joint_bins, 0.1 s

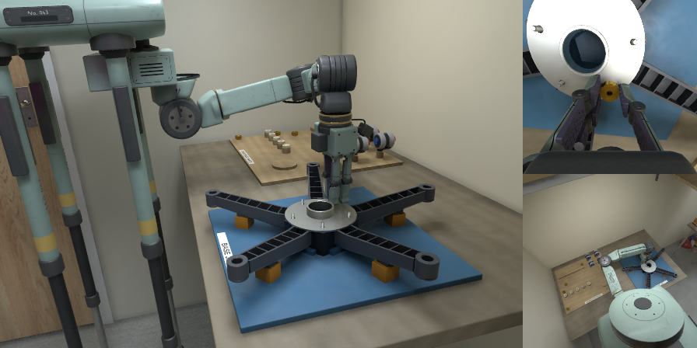R joints -1 99 79 106 -102 -98 67, 508 -379 90, 0 0 -100, -11 99 0, 25. Torso joints 596. Base. Camera 181 -1066 419, 23 91 -35, 96 -26 -6

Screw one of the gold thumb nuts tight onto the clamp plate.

128 128 128 128 128 128 118 45 128 128 128 128
